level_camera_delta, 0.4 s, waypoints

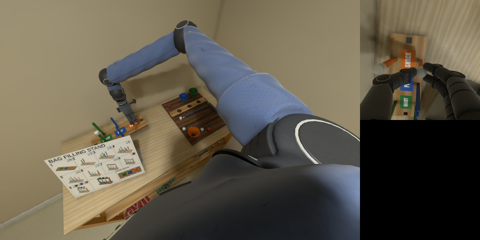R -364 721 541, 0 100 -2, 64 -1 -76, 13, tips 0 -18 176, 15 16 178, -15 18 177. Base. Head -31 53. Camera 868, 0 80 60, 100 0 0

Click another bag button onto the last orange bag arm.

R500500499501500500505t500497500i500503500m500503500 B500500500
